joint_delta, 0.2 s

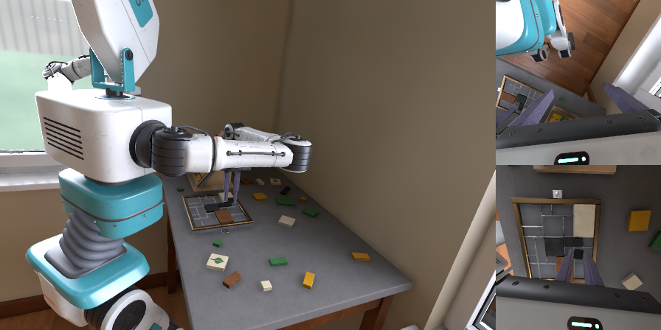R joints 87 42 -91 112 -93 89 25, 413 -159 65, 0 -1 -100, 72 -70 1, 23. L joints 126 64 -84 134 128 -105 75, 260 240 272, 0 0 -100, 0 100 0, 128. Torso joints 345. Base. Camera -354 -678 548, 81 48 -35, 54 -84 9

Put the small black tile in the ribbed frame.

R495394506462495501533491 L500501500500500500499500 B500500500
